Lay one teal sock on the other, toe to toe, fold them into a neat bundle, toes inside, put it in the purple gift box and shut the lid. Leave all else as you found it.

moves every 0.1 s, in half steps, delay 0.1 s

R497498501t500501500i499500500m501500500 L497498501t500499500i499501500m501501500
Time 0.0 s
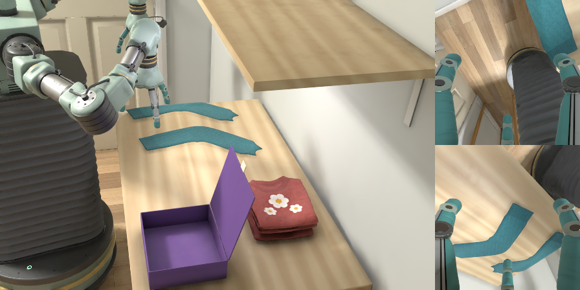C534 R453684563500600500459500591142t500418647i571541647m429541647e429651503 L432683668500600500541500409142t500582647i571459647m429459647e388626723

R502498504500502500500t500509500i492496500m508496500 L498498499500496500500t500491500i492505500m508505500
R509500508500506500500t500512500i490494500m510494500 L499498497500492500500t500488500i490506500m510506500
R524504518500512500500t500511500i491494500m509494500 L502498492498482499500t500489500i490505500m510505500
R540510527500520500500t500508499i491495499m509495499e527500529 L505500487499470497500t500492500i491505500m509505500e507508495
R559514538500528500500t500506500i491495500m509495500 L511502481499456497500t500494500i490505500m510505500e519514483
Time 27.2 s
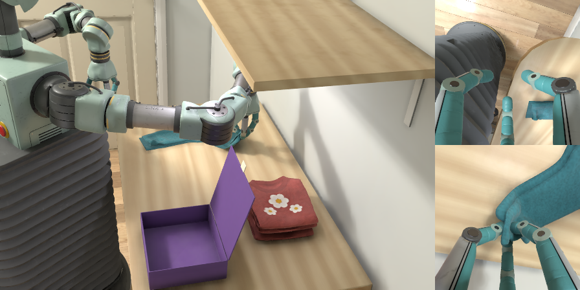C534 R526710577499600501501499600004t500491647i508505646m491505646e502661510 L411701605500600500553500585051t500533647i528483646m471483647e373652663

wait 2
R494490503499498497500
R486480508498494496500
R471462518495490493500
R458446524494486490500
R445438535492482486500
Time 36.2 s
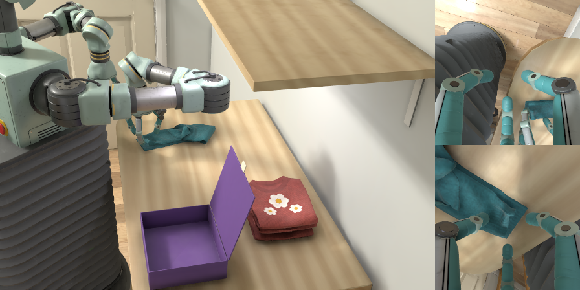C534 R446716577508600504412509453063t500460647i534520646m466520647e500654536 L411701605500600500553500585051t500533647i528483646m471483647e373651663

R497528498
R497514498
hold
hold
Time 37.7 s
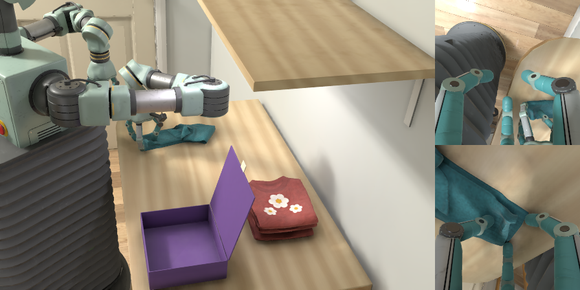C534 R447721577507600504413508452054t500469647i532520646m469519646e500657535 L410701605500600500553500585051t500533647i528483646m471483647e373651663

R509506505501500498500t500505500i497497500m504497500
R509506505t500505500m503497500
R510506506t500505500i497497500m503497500
R511506504t500505500i497497501
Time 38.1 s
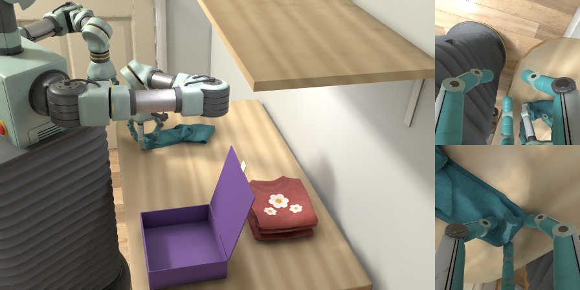C534 R448721578507600504413508452047t500474647i530519646m473518646e500657535 L410701605500600500553500585051t500533647i528483646m471483647e373651663

R511506504t500505500m503497501
R510506503t500505500i498497501m503497501
R509506505t500505500i498496500m503497500
R509506505t500505500i498495500m503496500
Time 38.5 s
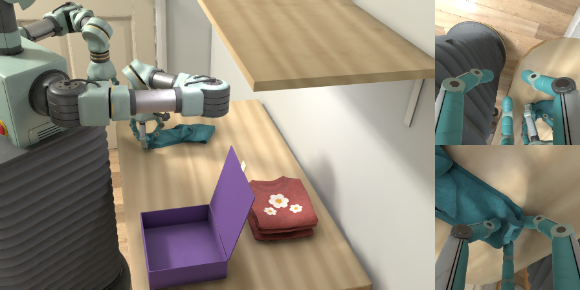C534 R449721579507600504413508452039t500480647i527519646m476516647e500656534 L410701605500600500553500585051t500533647i528483646m471483647e373651663

R509506505t500505500i498496500m503496500
R510506503t500505500i498496500m503496500
R508506502t500504500i498497500m503497500
R508506502t500504501i498497501m503497501
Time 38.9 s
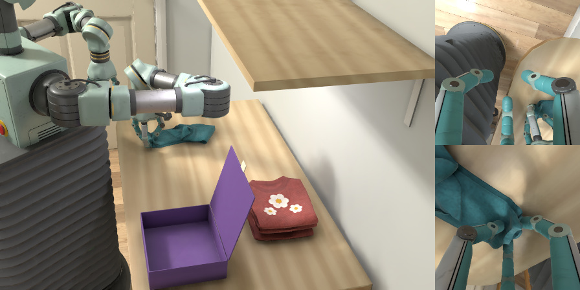C534 R450721580508600504413509452028t500487646i524516646m480513646e500656533 L411701605500600500553500585051t500533647i528483646m471483647e373651663

R507506504t500504501i498498501m503497501
R507506504t500504501i498498501m503497501
R507506504t500504500i497497500m504497500
Rt500499500i497497500m504496500
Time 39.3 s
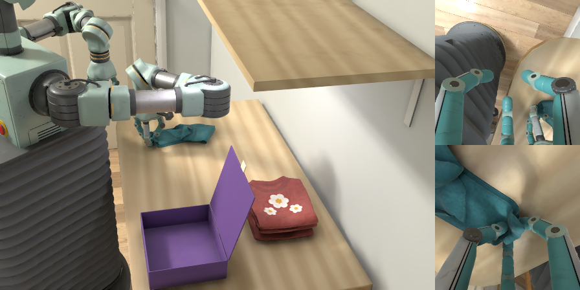C534 R452721580508600505413509452020t500492646i522514646m483511647e500656533 L410701605500600500553500585051t500533647i528483646m471483647e373651663

Ri496497500m504496500
R503502499499502502500m504496500
R503494499i496497500m504496500
R507480500497506505500i496497500m505496500
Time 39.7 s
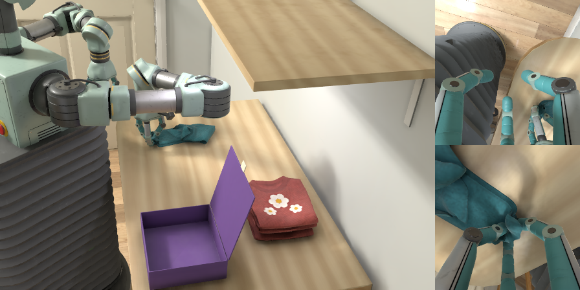C534 R452721581508600505413509452014t500493646i518511647m486509647e500656532 L410701605500600500553500585051t500533647i528483646m471483647e373651663

R509466501497508505500i496497500m505495499
R511454502496510507500i496497500m507495499
R510448503496508507500i495497500m508495499
R508454502496508507500i495497500m504498498
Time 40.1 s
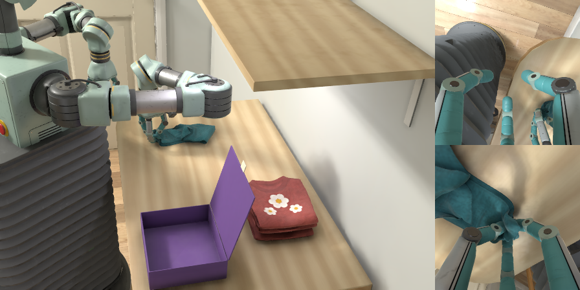C534 R454717581505600503411506455012t500490647i515509647m488507648e501654531 L411701605500600500553500585051t500533647i528483646m471483647e373651663

R505464503497506505500i494497499
R502478501i493496499
Ri493496499
Ri493496498
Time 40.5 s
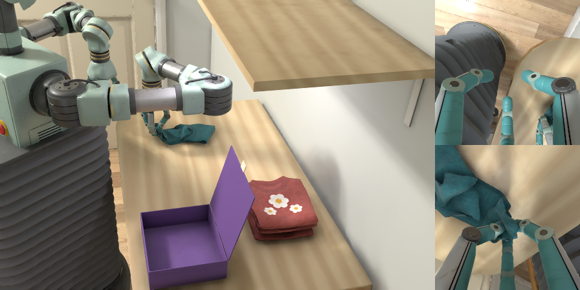C534 R455712581502600501409502458009t500489647i512507648m488507648e501651529 L411701605500600500553500585051t500533647i528483646m471483647e373651663

Rt500508496i489494493m511494494
Rt500520489i475486482m526485483
Rt500529480i464480467m536479468
Rt500531477i462478463m538478464
hold
Rt500530478
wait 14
R503490502499502502500
R512480507498504503500
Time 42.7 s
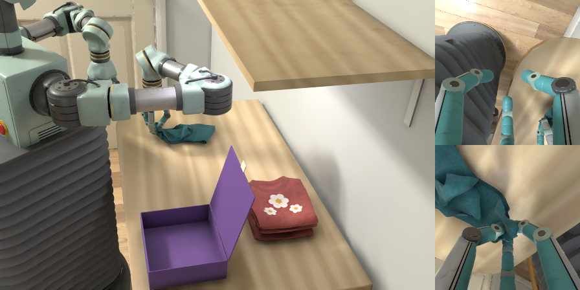C534 R455711581502600501409502458005t500491646i510506647m491506647e501651529 L411701605500600500553500585051t500533647i528483646m471483647e373651663

R526462515495510509500
R538448522494514510500
R552440530492518514500
R564440537493520517500
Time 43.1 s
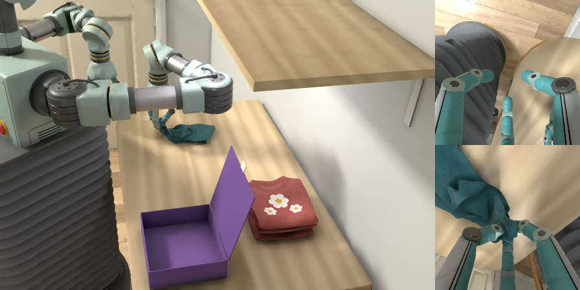C534 R459706584498600499407497463005t500491646i510506647m491506647e501649528 L411701605500600500553500585051t500533647i528483646m471483647e373651663

R576448541494520519500
R586458540497522521500
R594476533499522522500
R600492523501524522500
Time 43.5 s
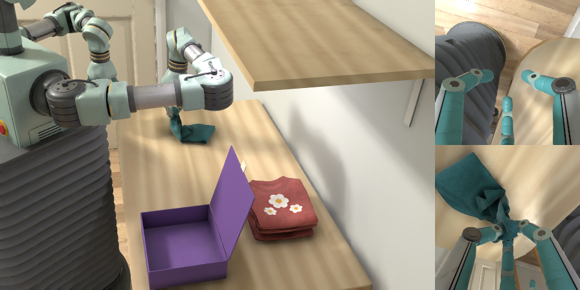C534 R470699589487599496405486473005t500491646i510506647m491506647e501645526 L411701605500600500553500585051t500533647i528483646m471483647e373651663

R599510513501524522500
R595524504501524522500
R583538499500522521500
R572548500498522520500
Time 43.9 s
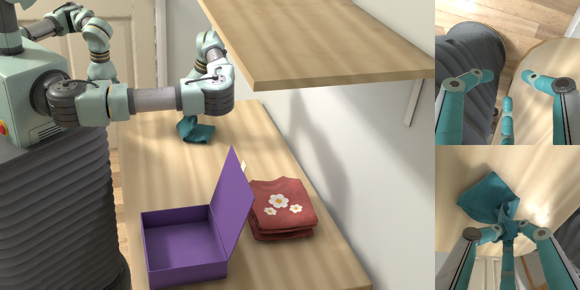C534 R485700592475597499404475485005t500492646i511506647m491507647e502647522 L411701605500600500553500585051t500533647i528483646m471483647e373651663

R556554500497520517500
R542556499496518516500
R529552498495516513500
R519548499495514513500
